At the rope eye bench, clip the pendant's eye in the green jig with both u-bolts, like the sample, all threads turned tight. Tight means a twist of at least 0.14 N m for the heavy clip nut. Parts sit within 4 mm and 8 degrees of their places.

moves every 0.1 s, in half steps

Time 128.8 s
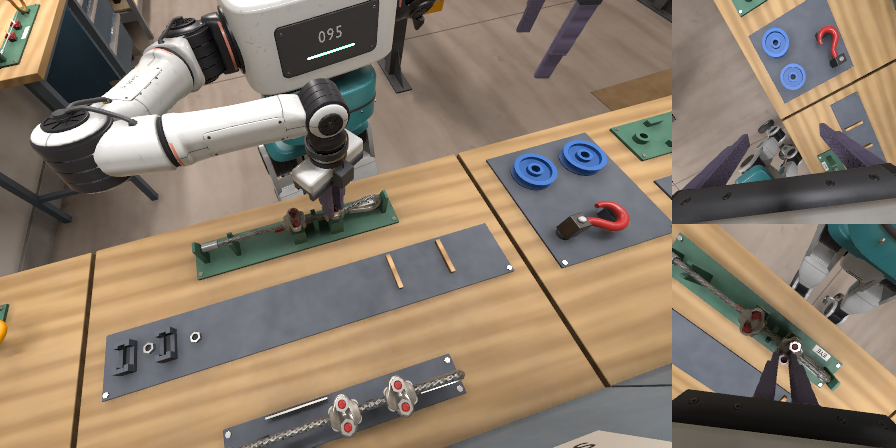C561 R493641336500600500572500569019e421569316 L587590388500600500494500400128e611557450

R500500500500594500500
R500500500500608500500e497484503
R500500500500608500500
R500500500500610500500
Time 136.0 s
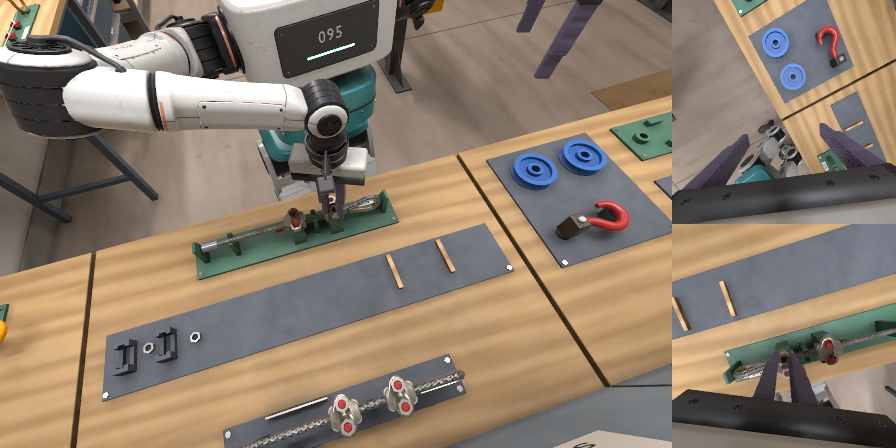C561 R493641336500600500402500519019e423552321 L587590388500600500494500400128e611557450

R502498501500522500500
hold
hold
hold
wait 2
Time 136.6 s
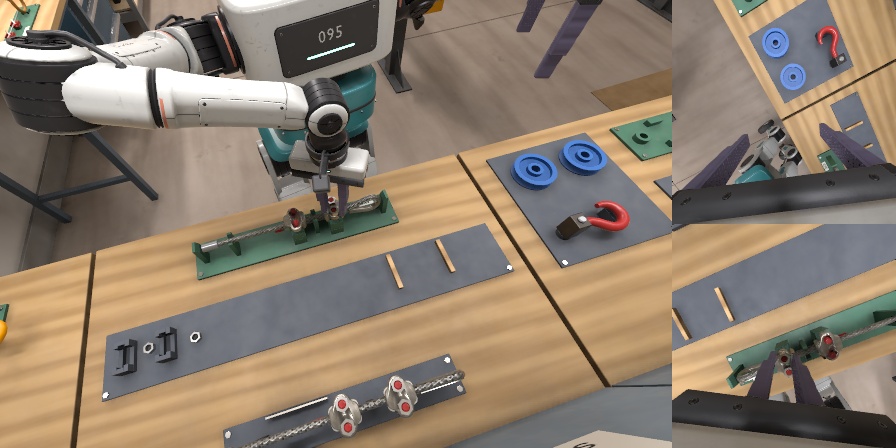C561 R493641336500600500403500523029e423551322 L587590388500600500494500400128e611557450

R498498499500452500500
R498498499500406500500
R500498500500392500500
R500500500500392500500e498516493
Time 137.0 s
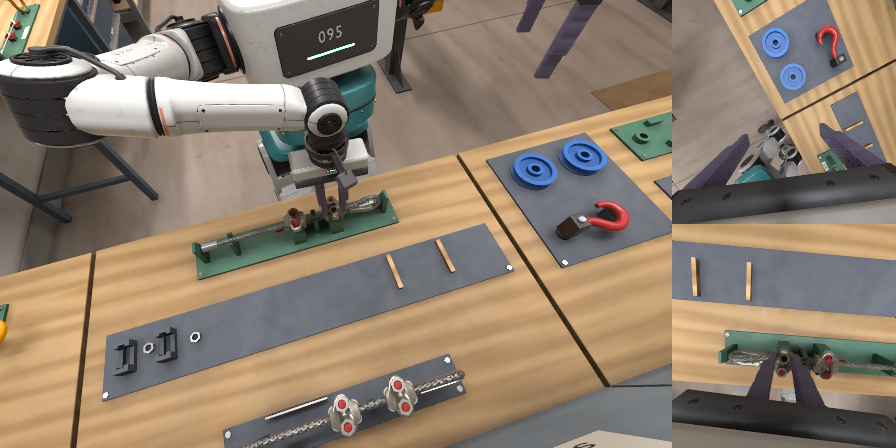C561 R493641336500600500405500468029e422555320 L587590388500600500494500400128e611557450

R500500500500392500500
R500500500500392500500
R500500500500390500500
R500500500500390500500e498514496
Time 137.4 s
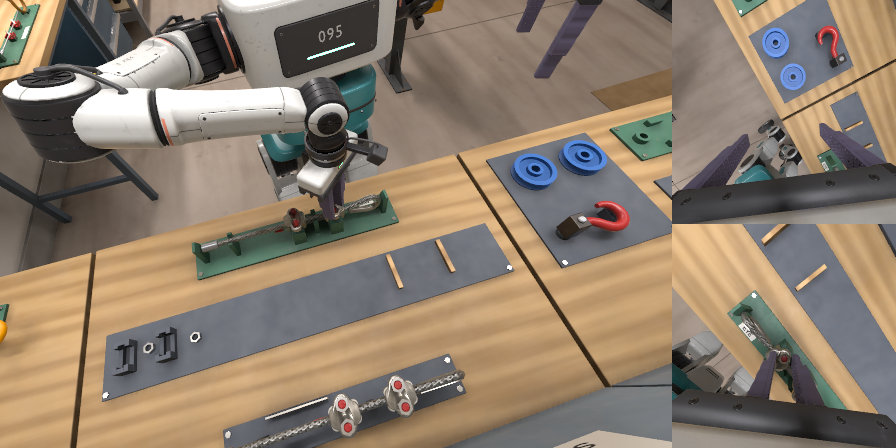C561 R493641336500600500460500408029e422559318 L587590388500600500494500400128e611556451

R500500500500392500500
R500500500500392500500
R500500500500390500500
R500500500500390500500e498512496
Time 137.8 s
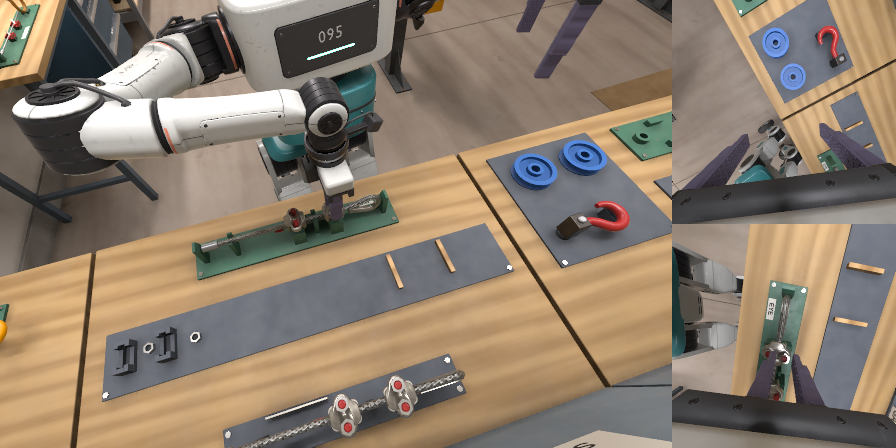C561 R493641336500600500542500409029e421563317 L587590388500600500494500400128e611557451

R500500500500392500500
R500500500500392500500
R500500500500392500500
R500500500500390500500e497510497
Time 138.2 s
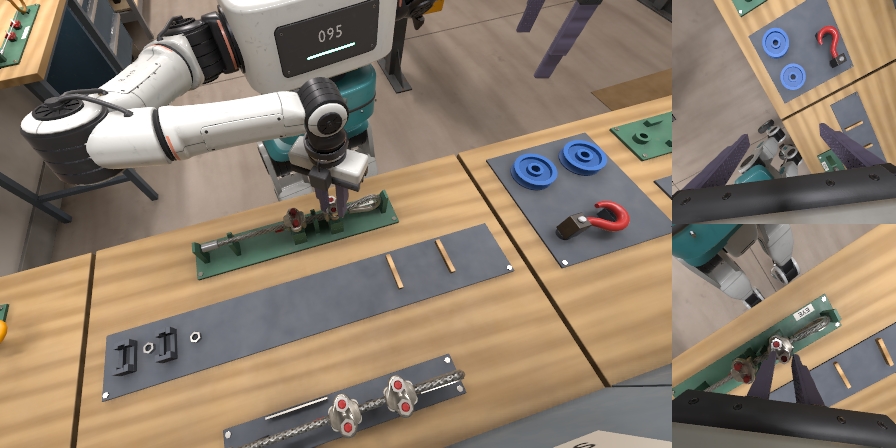C561 R493641336500600500595500470029e421566316 L587590388500600500494500400128e611556451

R500502500500390500500
R500504500500392500500
R500504500500392500500e503514497
R500500500500398500484
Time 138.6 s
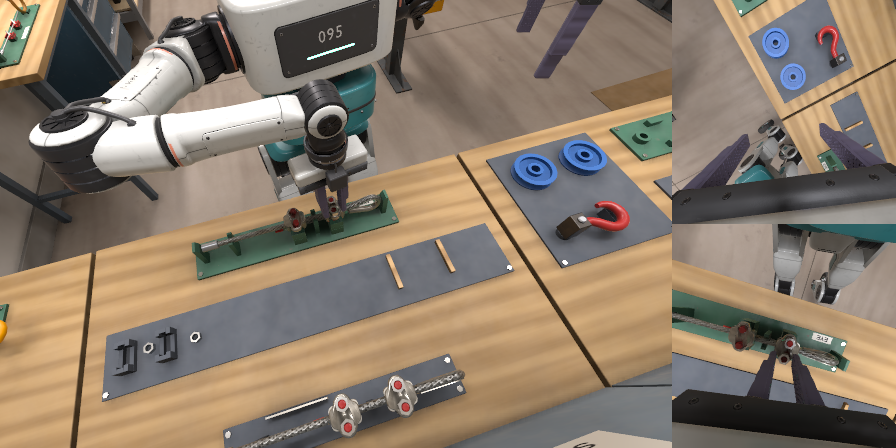C561 R493641336500600501586499551029e421569316 L587590388500600500494500400128e611556451

R502500501500436500500
R500500500
hold
hold
